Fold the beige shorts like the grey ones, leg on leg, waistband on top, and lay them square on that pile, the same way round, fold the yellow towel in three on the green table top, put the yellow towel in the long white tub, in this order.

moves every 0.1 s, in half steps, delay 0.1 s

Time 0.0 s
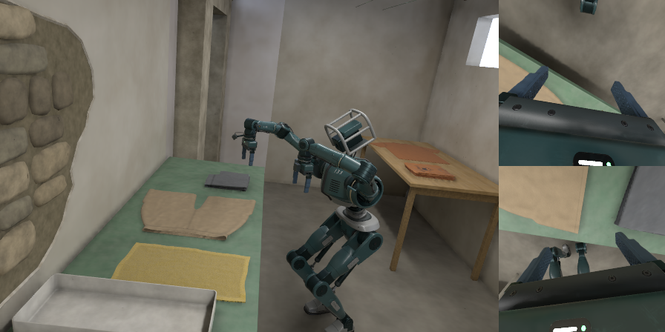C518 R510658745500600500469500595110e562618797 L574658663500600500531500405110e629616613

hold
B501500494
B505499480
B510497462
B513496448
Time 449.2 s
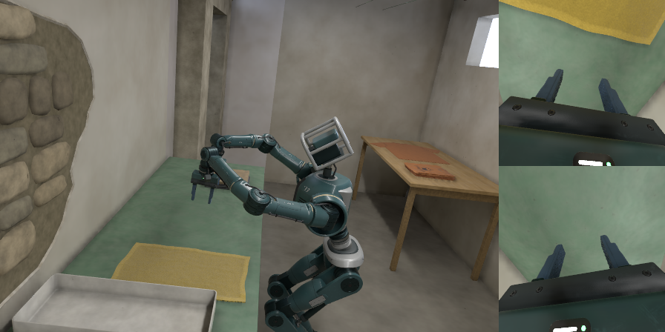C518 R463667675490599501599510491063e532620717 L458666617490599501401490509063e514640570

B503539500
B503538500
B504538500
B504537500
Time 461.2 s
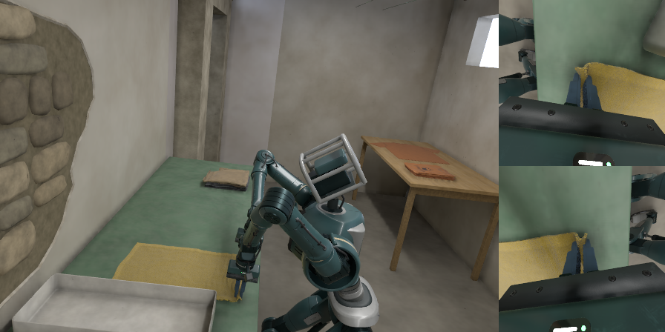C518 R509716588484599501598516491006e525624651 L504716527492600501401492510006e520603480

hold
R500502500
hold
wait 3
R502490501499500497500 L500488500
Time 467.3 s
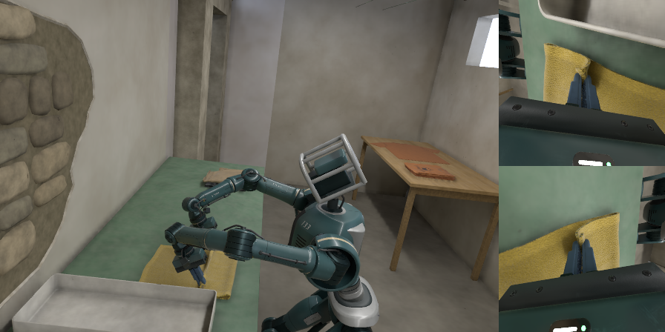C518 R476709593549587495587451492004e510644636 L471709532549587496413549508004e498639486

R483512501500500493500 L483512501500500493500
R490506501 L490506501
hold
R500500500
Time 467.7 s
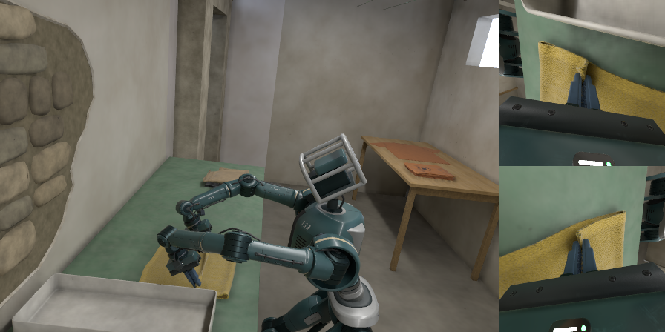C518 R473712593553585495584447492004e508648631 L467711533553585496415553508004e496644491

hold
hold
R500500500500500500510 L500500500500500500510
R500500500499500502515 L500500500500500500515
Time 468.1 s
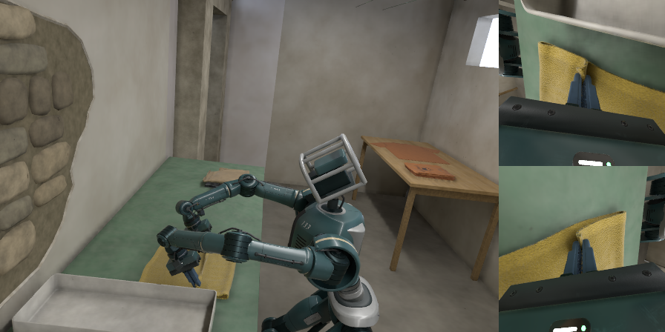C518 R473712593553585495584447492004e508648631 L467711532552585496415553508007e496644491

hold
R497500501499500502509 L498502499499500502505
R496500500500500507500 L498502499500500507500
R496502500502500513500 L496502500500500512500
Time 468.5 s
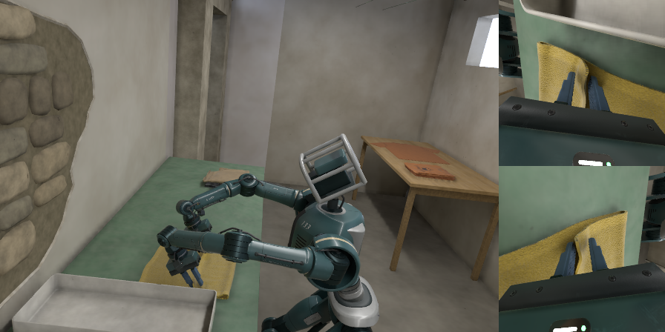C518 R472712593551586495585448492024e508648631 L467711532551586495415552507024e496644491

R491502499500500519500 L490502501501500517500
R486502501500500523500 L485504502502500524500
R483502501502500524500 L485504502503500525500
R483502501503500525500e511474516 L486502501502500524500
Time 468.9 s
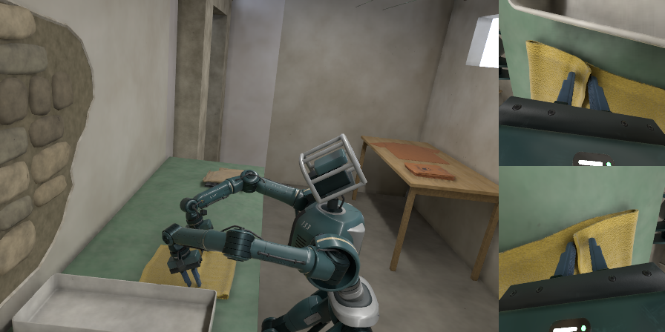C518 R470713593538592496592461492024e510644635 L464712533538592496408538508024e497640488

R483504501502500524500e511476516 L483502501502500524500
R483504501502500524500 L480502502502500524500
R480502502502500520500 L480502502502500520500
R477500503501500517500 L477500500501500517500
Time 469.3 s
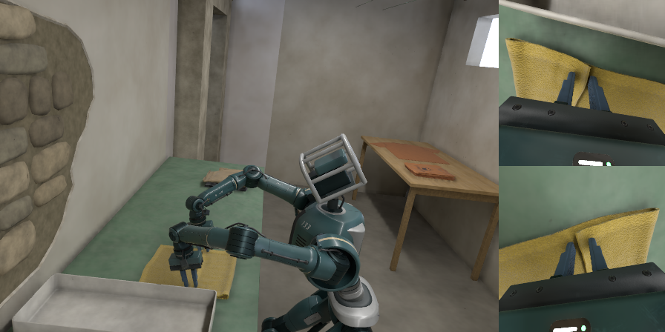C518 R466713594521598498597479491024e512640638 L461712533522598498403522508024e499635484

R474500501501500514500 L474500501501500514500
R473500502501500510500 L473500502501500510500
R473500502499500509500 L473500502499500509500
R473500502499500509503 L474500501499500509503
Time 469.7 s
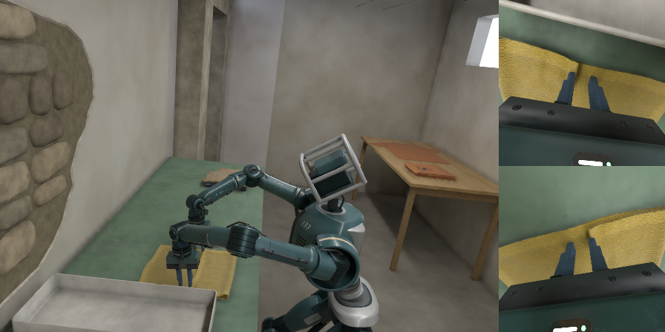C518 R461713594512599499599488491024e512639639 L455712533512599499401512508024e500634484

R476490502500500507500 L476490502500500507500
R479476499501500505504 L480478502501500505506
R483460501501500505500 L483460501501500505500
R487452502 L486452501
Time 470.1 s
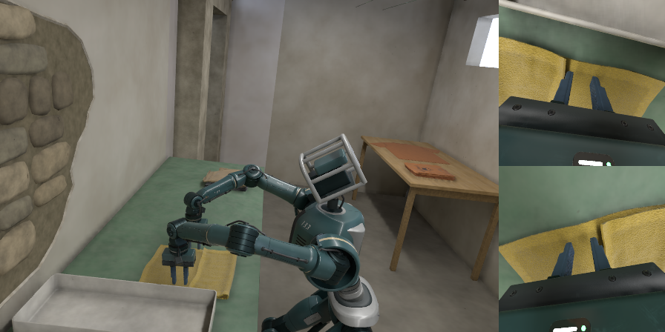C518 R456710595507600499599493491030e512638637 L450709534507600499401507508031e499634485

R493466500501500503500 L492466502501500503500
hold
L500500500
hold
B501500500
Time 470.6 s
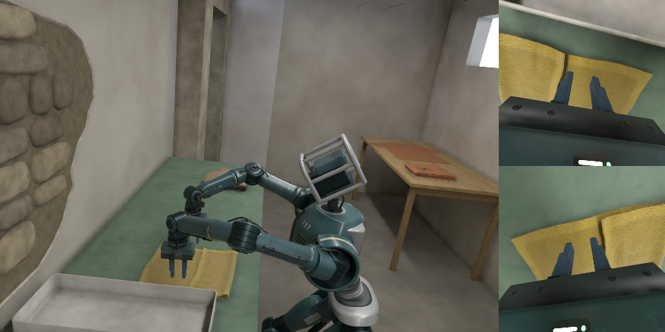C518 R454704595505600499599495491030e512636637 L449704534506600500401506508031e500631485

B510500500
B525500499
B540501499
R495504501 B547501499
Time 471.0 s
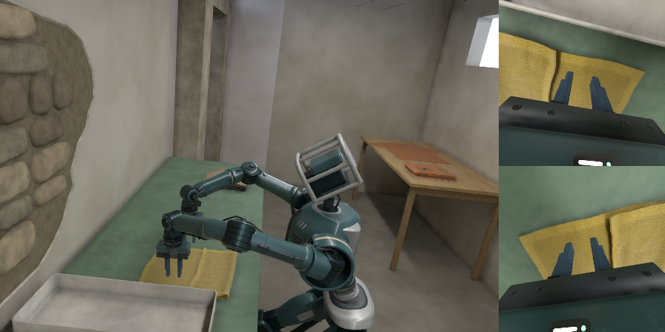C518 R448704595505600499599495491030e508636637 L442703535505600500401505509031e496631486

B546501499
B536500499
B520500499
hold
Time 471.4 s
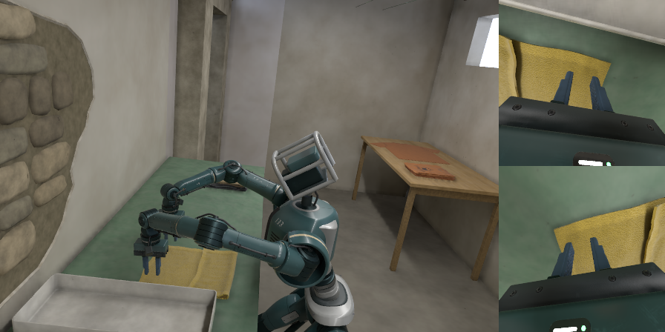C518 R430705597506600499599494491030e490636639 L424704536506600500401506509031e477631487

hold
hold
hold
hold
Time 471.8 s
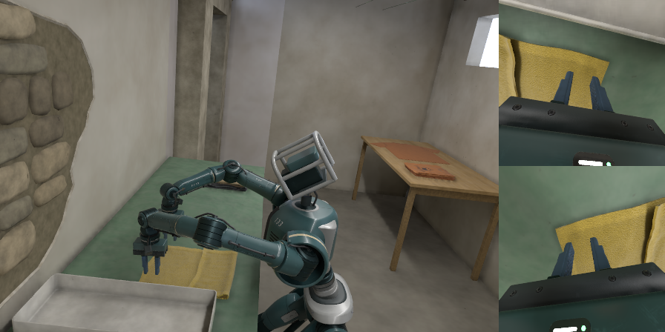C518 R430704597505600499599495491030e488636639 L424704536506600500401506509031e476631488

hold
R484502500500500500511 L483502501500500500509
R467506501500500500522 L464506502500500500521
R462514501 L460512501
R467520501500498500510 L464518502499500502515
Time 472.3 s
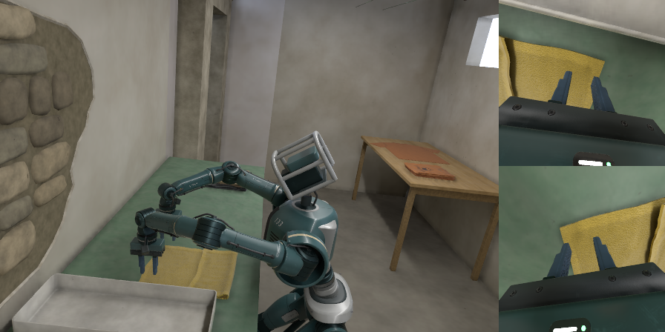C518 R427705597505600499599495491044e487637636 L421704537506600500401506509039e474634490

R478528501 L476528502
R486532501 L485534502
R493522500 L491522499
hold
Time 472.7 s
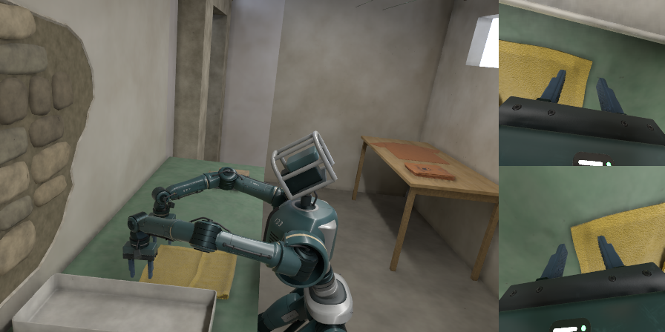C518 R421710598506600499599494492054e484643632 L415710537505600499401505509054e472639495

L500500500
hold
hold
R500504500 L500504500
R499510502500502500500 L500508500
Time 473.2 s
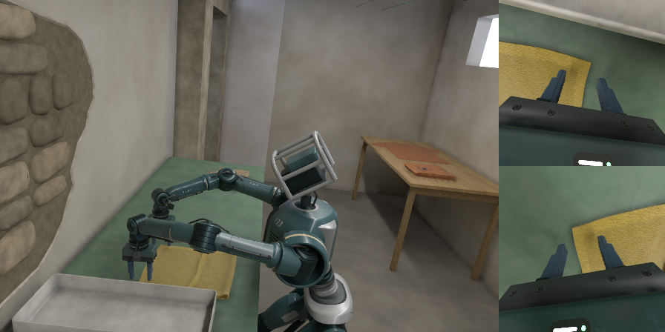C518 R421711598505600500600495492054e484643632 L415711537505600499401505509054e472640495

R499512502 L500512500
R497512501 L500512500
R497510501 L502512501
R497512501 L502512501
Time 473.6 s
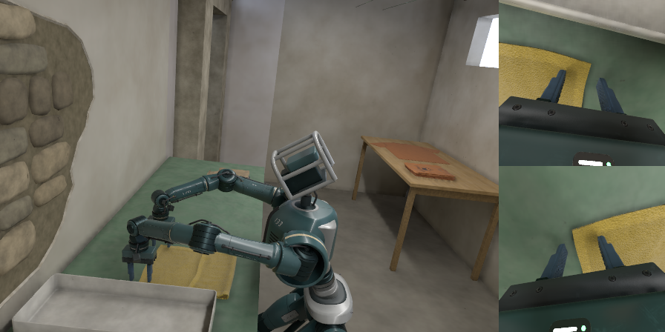C518 R421713598505600499599495491054e484644631 L415713537505600499401505509054e472641495

R499512502 L500512500
R499512502 L500512500
R499510502 L500510500
R497508501 L500508500
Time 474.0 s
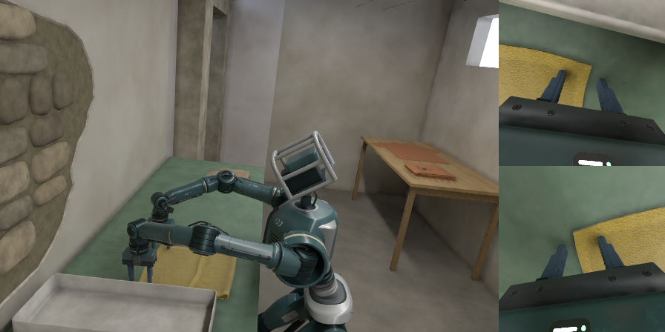C518 R420716598505600500599495491054e484646631 L415715537505600499401505509054e472642495

hold
hold
hold
R500502500 L500502500
R500504500500500500495 L502504501501500498495
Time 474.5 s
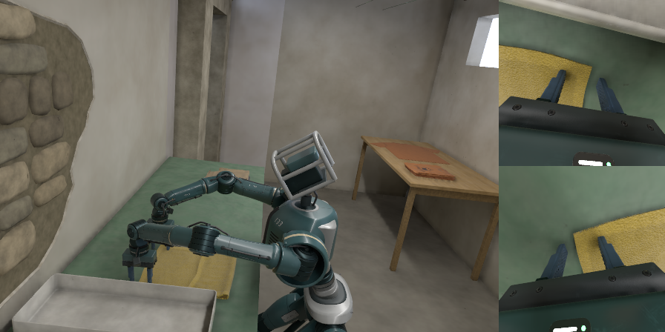C518 R420717598505600500599495491054e483647631 L415716537505600499401505509054e472643495

R503504499
R505502499499500497490 L504502500501500498494
R505502499 L507502500499500497500
R504502500499500497494 L505502499499500497494
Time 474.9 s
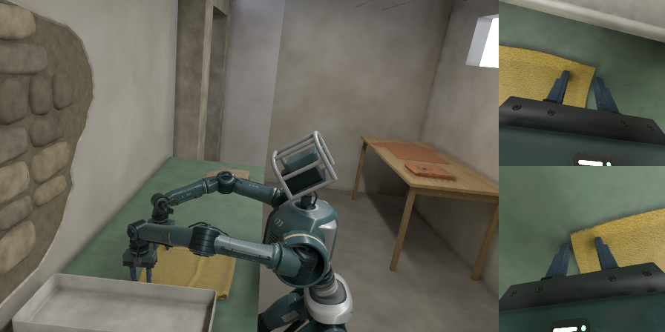C518 R421717598507600499599493491043e483647631 L416716537506600500401506509044e471643495

R507502500 L505502499499500497500
R507502500501500498495 L505502499501500498495
R507502500499500497500 L507502500501500498500
R504502500499500497495 L506502501499500497495
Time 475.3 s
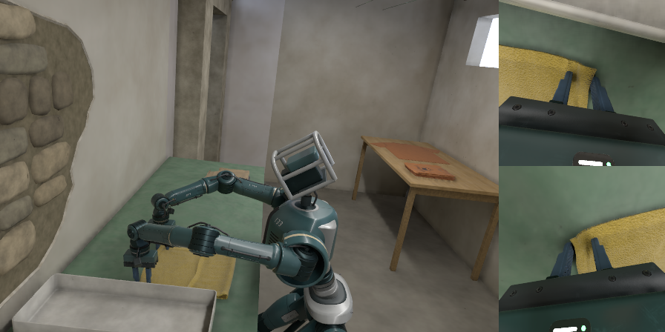C518 R422717598508600499599492491032e484646631 L417716537508600500401508509033e472643495

R507502500500500496500 L506502501
R507502500500500496494 L504504500499500497494
R507502500500500496500 L505502499500500496500
R505502499499500497495 L505502499500500496495
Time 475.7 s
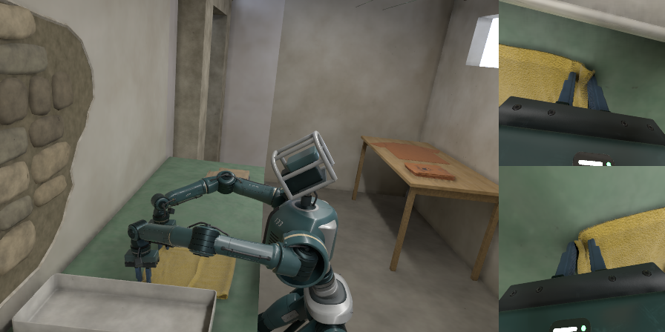C518 R424717598511599499599489491021e483647631 L418716537510599499401510509022e472643495

R505502499 L507502500
R505502499500500500494 L507502500500500500494
R507502500 L505502499
R507502500500500500496 L505502499500498500497
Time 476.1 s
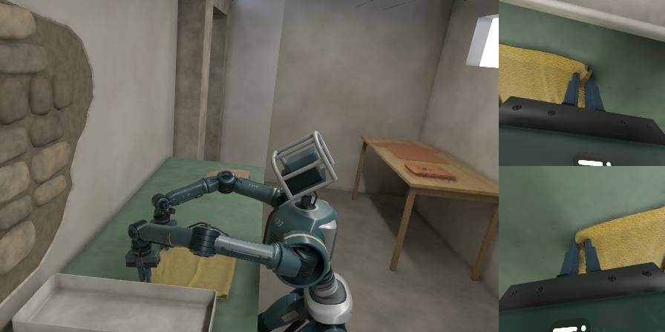C518 R425717598512599499599488491011e484646632 L420716537512599499401512509011e472643494

L505502499
R504502500 L505502499
R504502500 L504502498
hold
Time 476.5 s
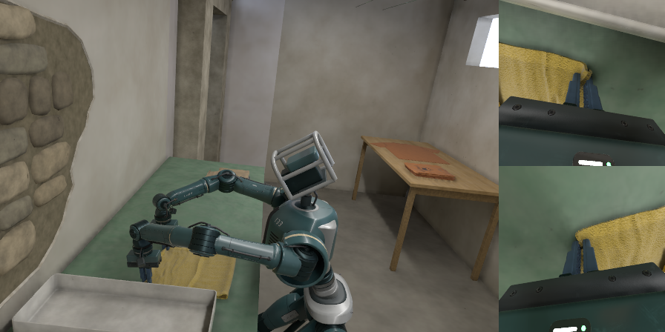C518 R426717598512599499599488491006e484646633 L421716537512599499401512508008e472642493

hold
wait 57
R503494499 L501496498
R504486500 L504486498
R507478500502500501495 L507478500499502502500
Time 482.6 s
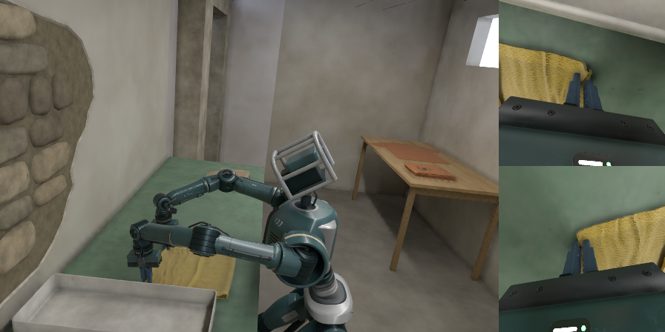C518 R427716598512599499599488491005e484645634 L421715537512599499401512508007e472641493

R508472498 L510474499499502502495
R511470497501500503500 L510470499501500503500
R514470499500500504500 L513470498500500504500
R518470501500500507500 L517470499499500506500
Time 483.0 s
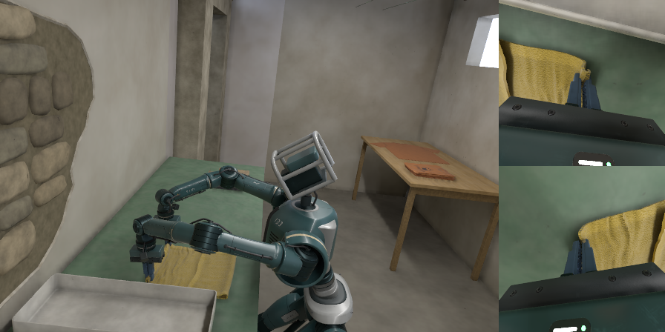C518 R429710597510599499599490491003e486642636 L423710536510599499401510509005e473637490

R522470499500500507500e517466522 L520470498500500507500
R523470497500500507500 L523470497502500508500
R525468497500498507500 L525468497500500507500
R526470499502500508500 L527470498500500507500
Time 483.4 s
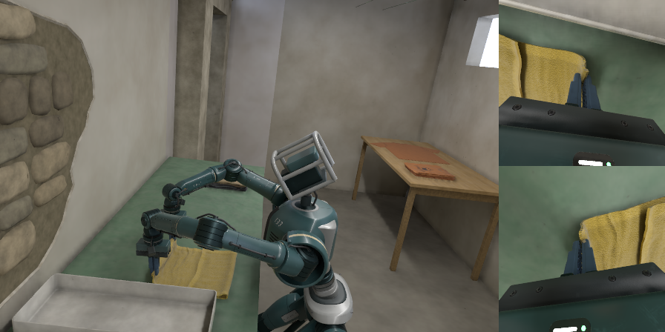C518 R433704597505600500599495491003e489635640 L428703536505600500401505509005e476631485

R526470499501500510500 L526470499501500510500
R526472499501500510500 L525472497501500510500
R527472498501500510500 L524472498501500510500
R525474497501500510500 L524476498501500510500
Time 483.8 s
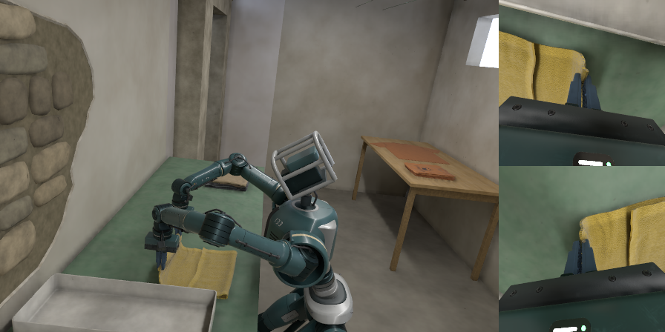C518 R439697596498600501600502491003e494629646 L434697535498600500400498509005e481624480

R524476498500500512500 L524476498500500512500e524468484
R522478499501500510500 L524478498501500510500e523470486
R522480499501500510500 L522480499501500510500
R520484498500500507500 L518484497500500507500
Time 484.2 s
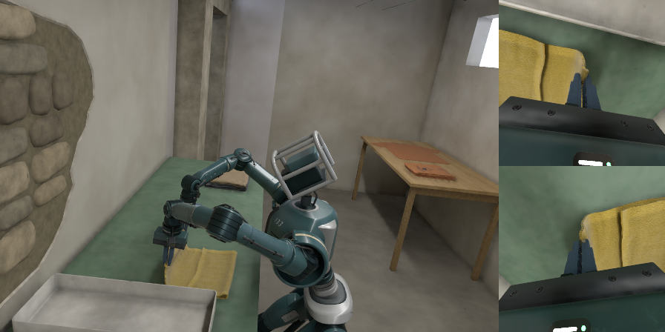C518 R444692596490600501599510491003e499624650 L439692535490600501401490509005e485618476

R516488500500500507500 L514486499500500504500
R507492500 L509492501501500503500
R503498499 L503498499
hold
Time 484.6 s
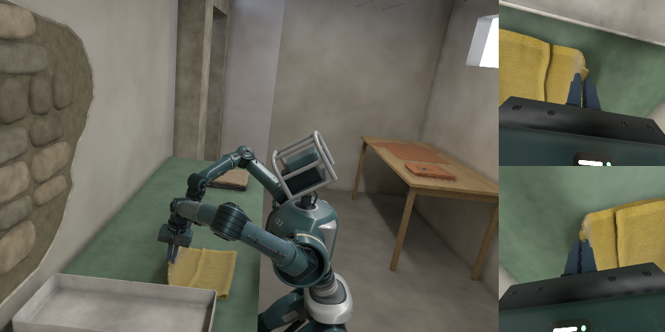C518 R447690596486599501599514491003e501622652 L441689535487599501401487509005e488615473

hold
hold
B498500500
B490500500
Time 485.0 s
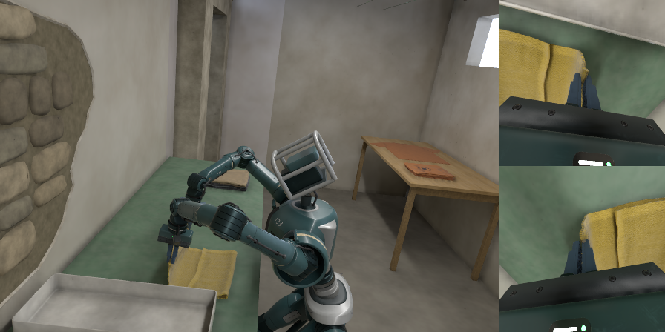C518 R447690596487599501599513491003e501622652 L441689535487599501401487509005e488615473

L500500500499500502500 B476500500
B461500500
B451500500
B449500500
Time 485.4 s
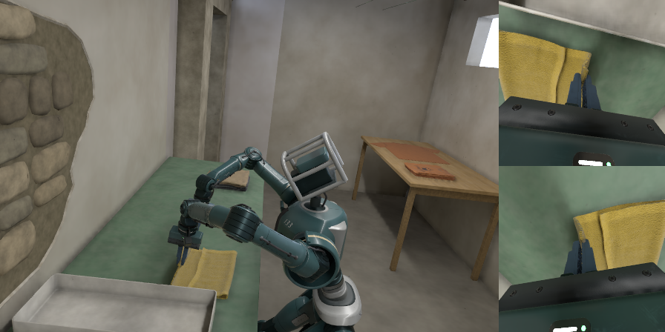C518 R459690595487599501599513491003e510622651 L453690534487599501401487509005e497615473

B455500500
B468500500
B484500500
hold
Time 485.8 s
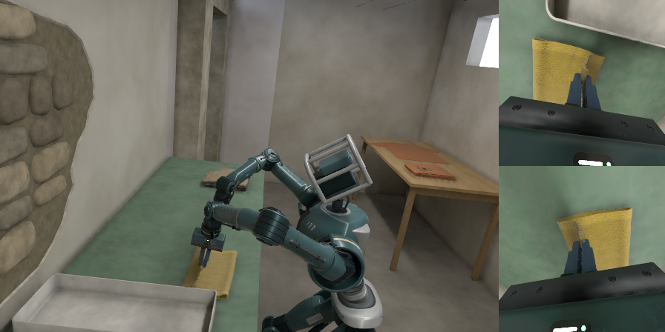C518 R476690593486599501599514491003e529622649 L471689532486599501401486509005e516615471

hold
hold
hold
hold
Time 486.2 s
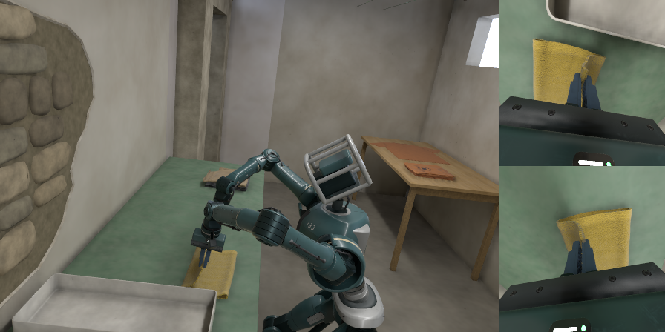C518 R476690593487599501599513491003e530622649 L470690532486599501401486509005e517615471

hold
hold
hold
hold
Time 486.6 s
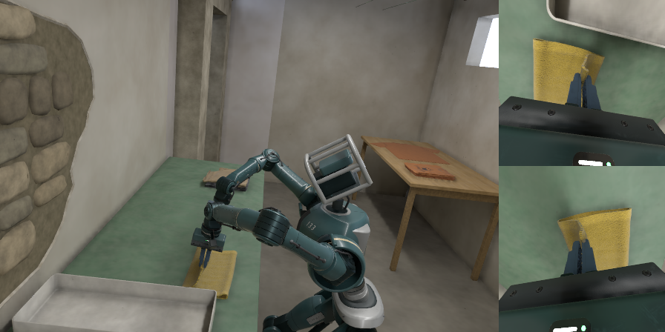C518 R476690593487599501599513491003e530622649 L470690532486599501401486509005e517615471

Le495512492
Le487532483
Le481546477
Le479552476
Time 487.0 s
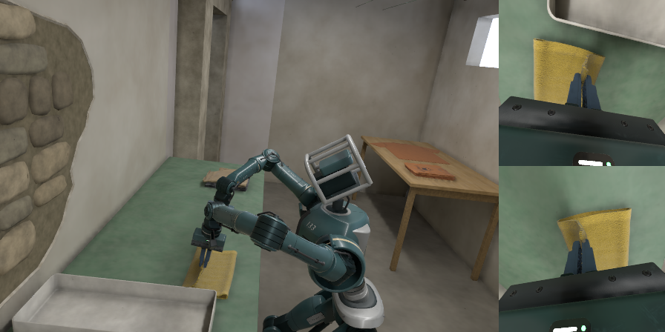C518 R476690593487599501599513491003e530622649 L470690532486599501401486509005e516618469

Le480554479
L500502500e481558481
Le482556487
Le484554492
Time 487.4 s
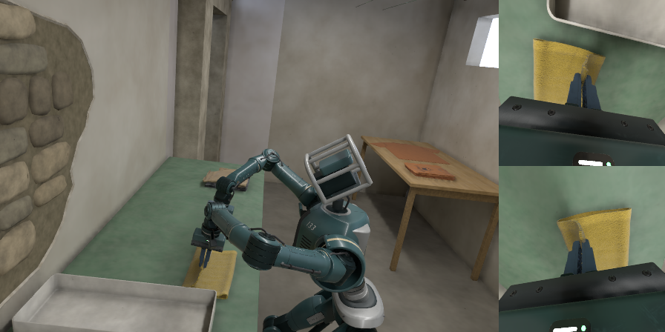C518 R476690593487599501599513491003e530622649 L470690532486599501401486509005e511629465

Le485554493
R504504500501500503500 L503504499501500503500
R508508498500500507500 L510508499500500507500e501520487
R513512498500500512500 L514512499500500512500e506512483
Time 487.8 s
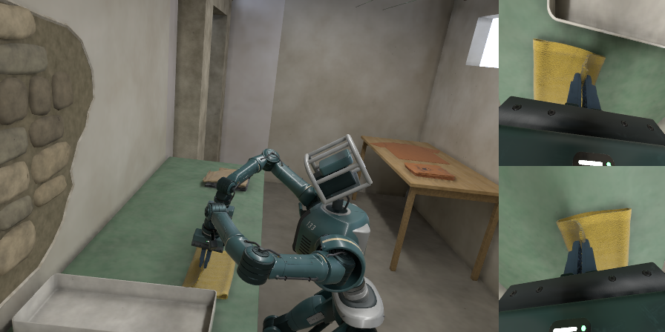C518 R476691593485599502599515491003e530622649 L470690532485599501402485509005e509639463

R514514499502500513500 L517514499500500512500e508504484
R519516500501500514500 L518518497502500513500
R520520498501500514500 L520518498502500515500
R520522498500500516500 L522520499502500515500
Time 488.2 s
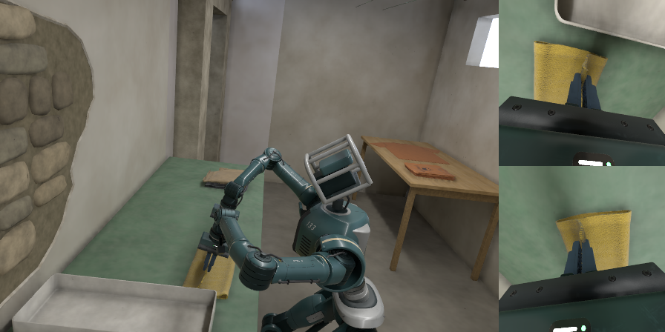C518 R480694592476597502597524491003e533621652 L474693532476597502403476508005e510641459

R522522499501500517500 L522522499501500514500
R523522500501500517500 L524524498500500516500
R522522499501500517500 L524524498501500517500e501542487
R522524499501500517500 L523524500501502517500e493602491
